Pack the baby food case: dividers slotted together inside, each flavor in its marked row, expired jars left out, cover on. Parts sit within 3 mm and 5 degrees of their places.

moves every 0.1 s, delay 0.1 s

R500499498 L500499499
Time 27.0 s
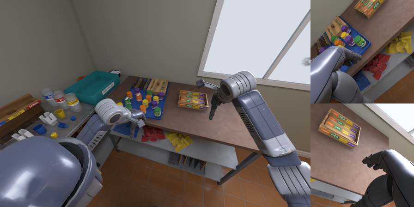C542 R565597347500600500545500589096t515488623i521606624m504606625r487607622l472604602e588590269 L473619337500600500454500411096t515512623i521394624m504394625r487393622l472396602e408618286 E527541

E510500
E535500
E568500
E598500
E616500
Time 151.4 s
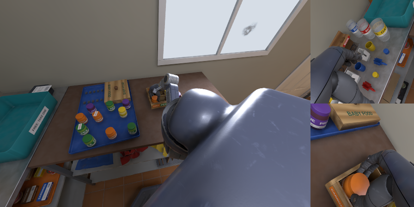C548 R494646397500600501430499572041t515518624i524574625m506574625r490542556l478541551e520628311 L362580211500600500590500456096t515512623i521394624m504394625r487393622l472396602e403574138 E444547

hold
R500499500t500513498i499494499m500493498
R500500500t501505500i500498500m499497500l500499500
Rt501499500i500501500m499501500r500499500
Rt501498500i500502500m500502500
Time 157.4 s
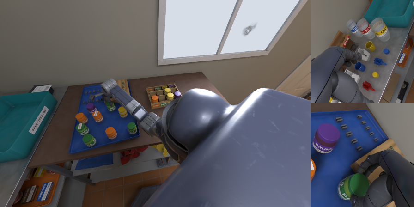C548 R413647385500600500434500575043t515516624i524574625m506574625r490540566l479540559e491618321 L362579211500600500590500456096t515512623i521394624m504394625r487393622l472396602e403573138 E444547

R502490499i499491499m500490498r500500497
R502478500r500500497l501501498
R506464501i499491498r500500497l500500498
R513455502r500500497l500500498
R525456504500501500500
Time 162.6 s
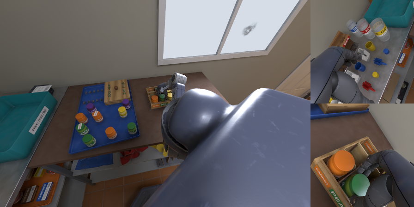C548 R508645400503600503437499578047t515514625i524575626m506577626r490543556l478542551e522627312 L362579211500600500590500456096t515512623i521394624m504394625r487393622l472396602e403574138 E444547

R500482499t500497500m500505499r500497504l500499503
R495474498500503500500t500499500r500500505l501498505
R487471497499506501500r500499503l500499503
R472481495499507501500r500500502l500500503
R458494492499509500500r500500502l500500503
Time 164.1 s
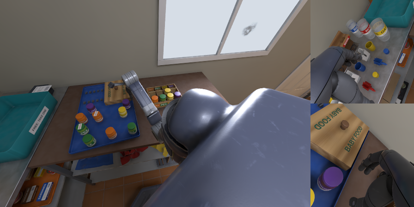C548 R450634391501600501475499597057t515511625i524582625m506583625r490541566l478539560e504624316 L362580211500600500590500456096t515512623i521394624m504394625r487393622l472396602e403574138 E444547

R476509495
R490512498
R499509499
hold
hold
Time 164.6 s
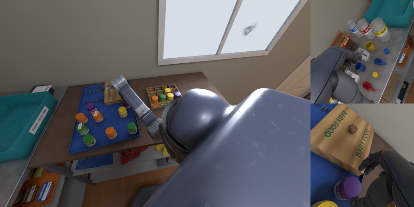C548 R441638389500600501481499598057t515511625i524582625m506583625r490541566l478539560e498623316 L362580211500600500590500456096t515512623i521394624m504394625r487393622l472396602e403574138 E444547

hold
R501505500
R501511500
R501514500
R501513500
R501512500
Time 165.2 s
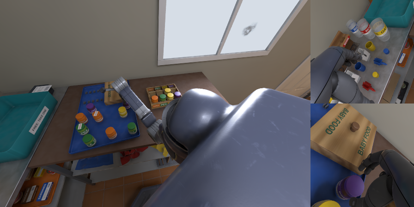C548 R441642389500600501481500598057t515511625i524582625m506583625r490541566l478539560e499624315 L362580211500600500590500456096t515512623i521394624m504394625r487393622l472396602e403574138 E444547

R501510500
R501506500
hold
hold
hold
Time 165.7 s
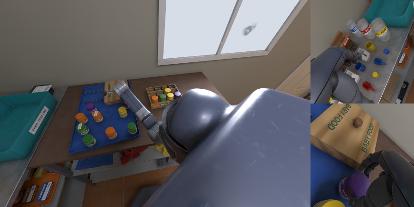C548 R441647389500600501481499598057t515511625i524582625m506583625r490541566l478539560e500625313 L362580211500600500590500456096t515512623i521394624m504394625r487393622l472396602e403574138 E444547

Rt500505500i500495500m500495500
R501500499
Ri500495500m500495500
R501500500t500504500i500495500m500495500
Rt500504500i500495500m500495500
Rt500504500i500494500m500495500
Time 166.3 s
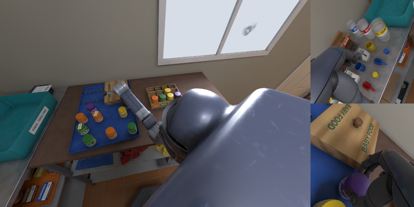C548 R441647389500600501481499598045t515516625i524575626m506576625r490541566l478539560e500625313 L362580211500600500590500456096t515512623i521394624m504394625r487393622l472396602e403574138 E444547

Rt500504499i500498499m500499499
Rt501511498i499496499m500496499r500500498l501501498
Rt501518497i499493499m500493498r500500497
R501498500t501518497i499492499r500500497l501500497
R501491500t501518497i499490499m500491498r500500497l501500497
R502481500500501500500i499490498r500500497
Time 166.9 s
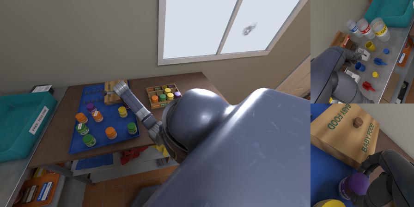C548 R441647389500600501481499598041t515518624i524574626m506575625r490541563l479539557e500625313 L362580211500600500590500456096t515512623i521394624m504394625r487393622l472396602e403574138 E444547

R504467501500503500500r500500497l500500498
R509458503500505500500r500500497l500500498
R519458506500508500500e497488518
R530464510499511500500r500501497l500501498e502489517
R540475513499512500500
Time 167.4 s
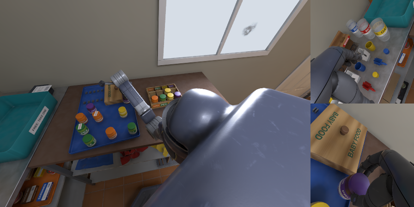C548 R446630391500600501488499599041t515518625i524573625m506574625r490540559l479540554e498621319 L362580211500600500590500456096t515512623i521394624m504394625r487393622l472396602e404574138 E444547

R545486516500511500500
R548494517500510500500r500501499l500501499
R548498516500510500500
R548499516500510500500
R548499517501509500500r499501499l500501499
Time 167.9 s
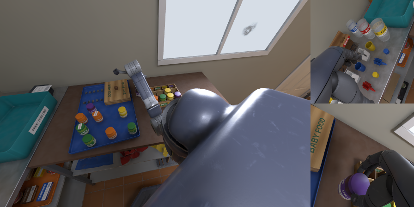C548 R469623399500600500510500600041t515518625i524573625m506574625r490542556l478541552e503620323 L362579211500600500590500456096t515512623i521394624m504394625r487393622l472396602e403574137 E444547

R548499517501509499500
R548499516500510499500
R548499516500510500500
R548499516500509500500e515495507
R548498516500509500500e516494508
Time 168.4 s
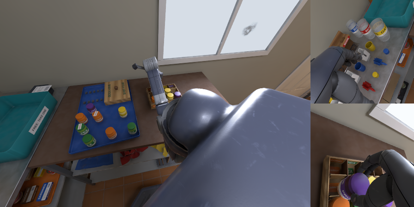C548 R496623409500600500528500596041t515518625i524573625m506574625r490543556l478542551e510619325 L362579211500600500590500456096t515512623i521394624m504394625r487393622l472396602e403574137 E444547

R547498516501509500500
R547499516501509500500
R547499516500510499500
R545499515500509499500
R540500513501508500500
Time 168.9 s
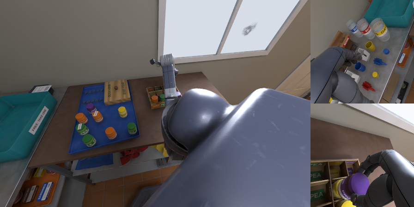C548 R522623418500600500544500590041t515518625i524573625m506574625r490543556l478542551e517615329 L362579211500600500590500456096t515512623i521394624m504394625r487393622l472396602e403574137 E444547

R527505508501506500500
R513508503
R504506500
hold
hold
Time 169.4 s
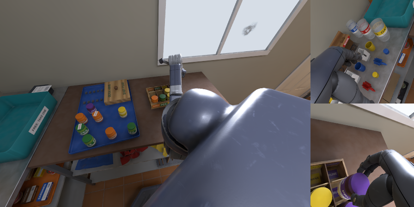C548 R534626422500600500552500586041t515518625i524573625m506574625r490543556l478542551e521613331 L362579211500600500590500456096t515512623i521394624m504394625r487393622l472396602e403574137 E444547

hold
R501506500
R500515500500500499500
R500519499
R500520499
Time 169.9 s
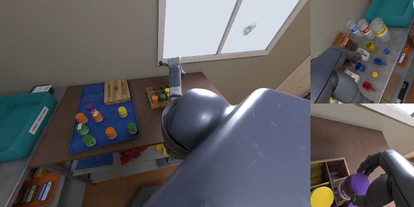C548 R534631422501600500552499586041t515518625i524573625m506574625r490543556l478542551e520614330 L362579211500600500590500456096t515512623i521394624m504394625r487393622l472396602e403574137 E444547

R501524499501500500500
R501527499
R500522499
R500515499
R500507499
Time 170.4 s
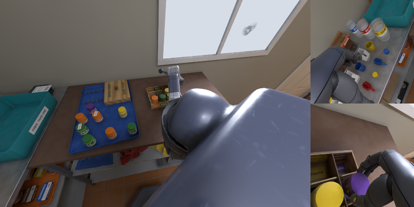C548 R534644422501600501552498586041t515518625i524573625m506574625r490543556l478542551e520619325 L362579211500600500590500456096t515512623i521394624m504394625r487393622l472396602e403574137 E444547

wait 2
R501499499t501514498i499493499m500493498
Rt500505500i500498500m500498500
Rt500499500i500501500m500501500
Rt500498500i500502500m500502500
Rt500497500i500503500m500503500
R500496499t500496500i500504500m500504500
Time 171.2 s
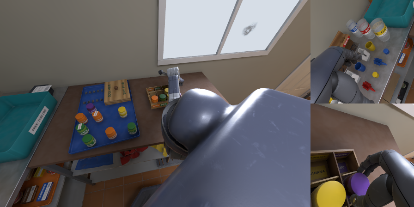C548 R534646423501600501552498586045t515516625i524575626m506576626r490543556l478542551e520619325 L362579211500600500590500456096t515512623i521394624m504394625r487393622l472396602e403574138 E444547

R500489499t500495500i500507500m500506500r500500503l501498503
R498481497500499500500t500497500i500505500m500504500r500499503l501497505
R489474490500495500500r500498507l500499503
R478472482500490500500r500499503l500499505e500504495
R468482474499487501500i499500500r500500502
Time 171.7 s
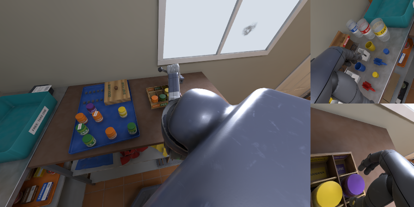C548 R532638421502600501549498587056t515511625i524582626m506582626r490541560l478540555e519619325 L362579211500600500590500456096t515512623i521394624m504394625r487393622l472396602e403574137 E444547

R462494468499486501500r500500502l501499504
R459499467500486500500l501500502
R459500467500487500500r500500502
R459500467499487501500r500500502
R460500467499487501500
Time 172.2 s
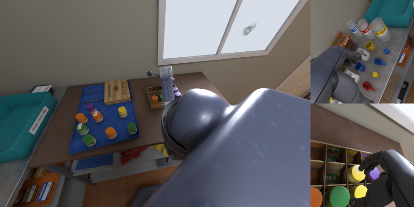C548 R511633405501600502525498597057t515511625i523582626m506582626r490541564l479539559e516626315 L362580211500600500590500456096t515512623i521394624m504394625r487393622l472396602e403574138 E444547

R460500468499487500500
R459500468499487500500r500499501
R460500468499487501500
R460500467500487501500e499505486
R460500467500487500500
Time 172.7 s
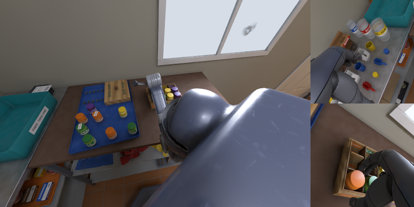C548 R488633387500600501501499600057t515511625i523582626m506582626r490540566l479539560e513631305 L362580211500600500590500456096t515512623i521394624m504394625r487393622l472396602e403574138 E444547

R460500468499487500500
R460500468499486501500
R460500468499486501500
R460500468500487500500
R460500468500487500500
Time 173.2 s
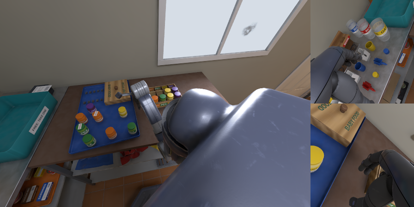C548 R465634369500600501475499597057t515511625i523582626m506582626r490540566l479539560e511633299 L362580211500600500590500456096t515512623i521394624m504394625r487393622l472396602e403574138 E444547

R460500468499487500500
R460499468499487501500
R460499468500487501500
R460500468500487500500
R461500469499487500500e489495511
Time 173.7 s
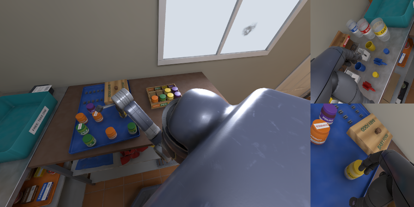C548 R442633352500600501452499588057t515511625i523582626m506582626r490540566l479539560e507633299 L362580211500600500590500456096t515512623i521394624m504394625r487393622l472396602e403574138 E444547

R461499469499487501500
R461499469500487501500
R460500468500487500500
R460500468500487500500
R461499468499487501500
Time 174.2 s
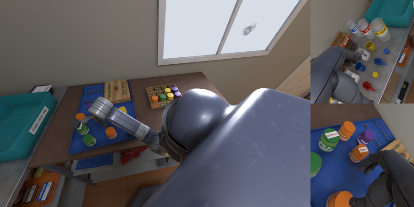C548 R420634334501600500431500573057t515511625i523582626m506582626r490540566l479539560e499630304 L362580211500600500590500456096t515512623i521394624m504394625r487393622l472396602e403574138 E444547

R463501470499487501500
R467504474500488501500
R479509483500493501500
R492513492
R499509498
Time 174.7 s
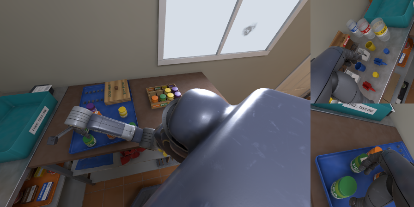C548 R401636320500600500418500557057t515511625i523582626m506582626r490540566l479539560e489626306 L362580211500600500590500456096t515512623i521394624m504394625r487393622l472396602e404574138 E444547

R502502500500500500500
R502500501
hold
hold
R502505500
R502511500
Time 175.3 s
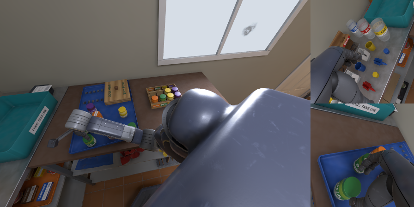C548 R400638319500600500417500556057t515511625i523582626m506582626r490540566l479539560e490626306 L362580211500600500590500456096t515512623i521394624m504394625r487393622l472396602e404574138 E444547

R502514500
R502513500e507503499
R502512500
R501510501
R501506500
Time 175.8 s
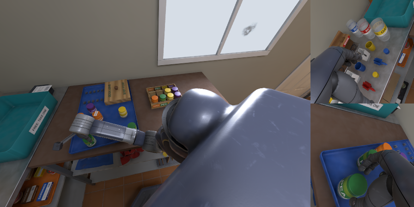C548 R400645319500600500418500557057t515511625i523582626m506582626r490540566l479539560e493628304 L362580211500600500590500456096t515512623i521394624m504394625r487393622l472396602e403574138 E444547

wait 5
R502499501
hold
R502500501
hold
hold
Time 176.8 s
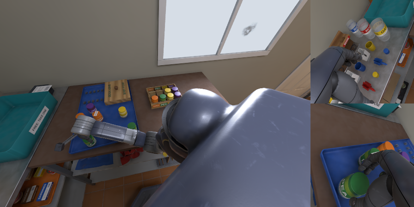C548 R400647319500600500417500556057t515511625i523582626m506582626r490540566l479539560e494628304 L362580211500600500590500456096t515512623i521394624m504394625r487393622l472396602e403574138 E444547

Rt500504500i500496500m500495500
R501500500
Rt500504500i500495500m500494500
Rt500504500i500495500m500494500
Rt500504500i500494500m500494500
Rt500504500i500494500m500500499
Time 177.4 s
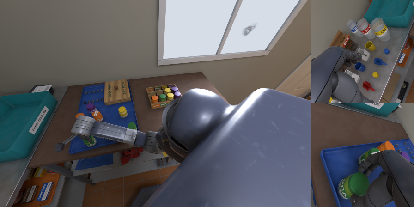C548 R400647319500600500417500556045t515516625i523576626m506575626r490540566l479539560e494628303 L362580211500600500590500456096t515512623i521394624m504394625r487393622l472396602e403574138 E444547

Rt500502499i500499499m500498499
Rt501509499i500497499m500495499r500501499l500500499
Rt501515497i499493498m500491498r500500497l500500497
R502498500t501519497i499491499m500490498l501500497
R502490500r500500497
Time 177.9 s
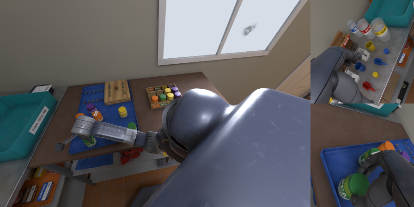C548 R400647319500600500417500556042t515517624i524574625m506574625r490540564l478539558e494628303 L362580211500600500590500456096t515512623i521394624m504394625r487393622l472396602e404574138 E444547

R502479501i499491498r500500497l501501498
R504465504m499490497l501500498
R509456508500499501500i499491498r500500497l500500498
R518457516
R528465525m500491497r500501497l500500498
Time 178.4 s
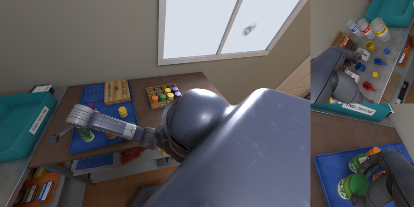C548 R403631322499600500417500556041t515517625i523573625m506573626r490540560l479540554e490626307 L362580211500600500590500456096t515512623i521394624m504394625r487393622l472396602e404574138 E444547

R535478532
R539489535500499499500r500501498l500501498e519502508
R540496536e523504506
R540498536500499500500
R540499536r500501499l500501499
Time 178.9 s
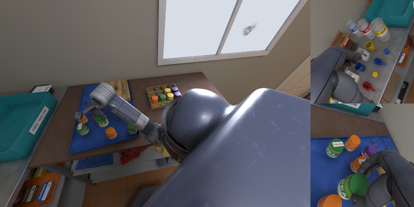C548 R423623339500600500416500555041t515517625i523573625m506573625r490541557l478540552e497626312 L362580211500600500590500456096t515512623i521394624m504394625r487393622l472396602e403574138 E444547

R540499536
R540500536
R540499536t501519496r499502499
R540499536500499500500
R540499536
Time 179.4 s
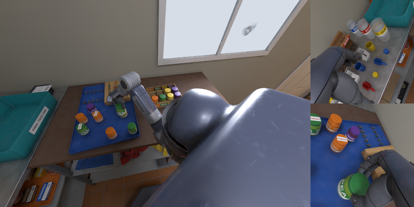C548 R445623359500600500416500554041t515517625i523573625m506573625r490543556l478541551e507627312 L362580211500600500590500456096t515512623i521394624m504394625r487393622l472396602e403574138 E444547

R540499536
R540499535500500499500
R540499535
R540499536500499500500e515490516
R540499536
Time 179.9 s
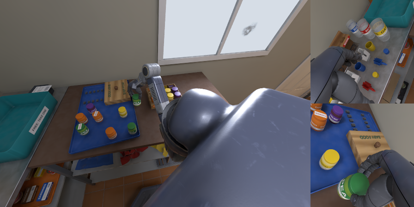C548 R466623379500600500415500553041t515517624i523573625m506573625r490543556l478541551e513625317 L362580211500600500590500456096t515512623i521394624m504394625r487393622l472396602e403574138 E444547

R540499536
R539498535
R539498535
R540499535
R540499535501499500500
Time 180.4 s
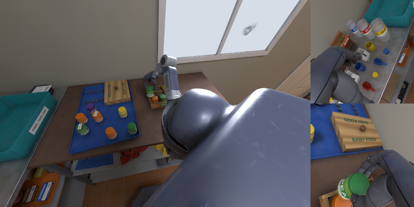C548 R488623399500600499415500553041t515517624i523573625m506573625r490543556l478541551e521617327 L362580211500600500590500456096t515512623i521394624m504394625r487393622l472396602e403574137 E444547

R538499533
R534499530
R523504520
R512509509
R504507502
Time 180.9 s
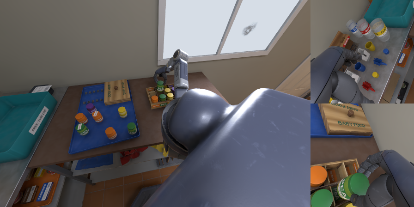C548 R505625414500600500414500552041t515517624i523573625m506573625r490543556l478541551e527607335 L362579211500600500590500456096t515512623i521394624m504394625r487393622l472396602e403574137 E444547

hold
hold
hold
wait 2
Rt500518496
R500498498
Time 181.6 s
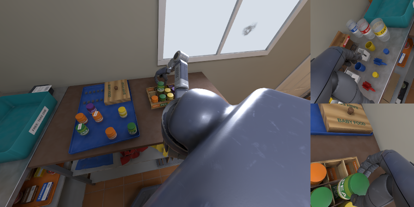C548 R505627415500600500414500552041t515517624i523573625m506573625r490543556l478541551e527607335 L362580211500600500590500456096t515512623i521394624m504394625r487393622l472396602e403574137 E444547

hold
hold
hold
R501506499501500501500
R501514499
R501519498501500501500
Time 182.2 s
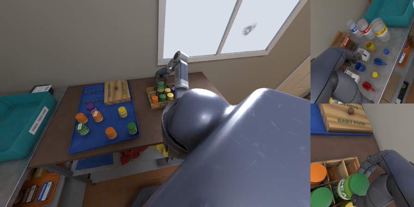C548 R505628415500600501414499552041t514517624i523573625m506573625r490543556l478541551e527608335 L362580211500600500590500456096t515512623i521394624m504394625r487393622l472396602e403574137 E444547

R500520499
R500524499
R500527499
R501523498
R501514499
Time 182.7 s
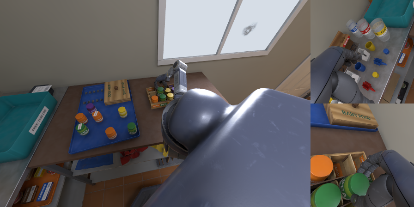C548 R505641415499600501414498552041t514517624i523573625m506573625r490543556l478541551e526612331 L362580211500600500590500456096t515512623i521394624m504394625r487393622l472396602e403574137 E444547

R501506499
hold
hold
hold
R500499499t501514498i499493499m500493498
R500500499t500505500i500498500m500498500
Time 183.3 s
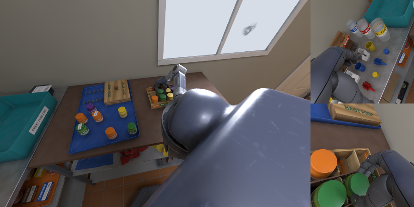C548 R505646415499600501414498552041t514517624i523573625m506573625r490543556l478541551e526613330 L362580211500600500590500456096t515512623i521394624m504394625r487393622l472396602e403574137 E444547

Rt500499500i500501500m500501500
Rt500498500i500502500m500502500
R501498499t500497500i500503500m500503500
R501496499t500496500i500504500m500504500
R501488499t500496500i500506500m500507500r500498504l500500503
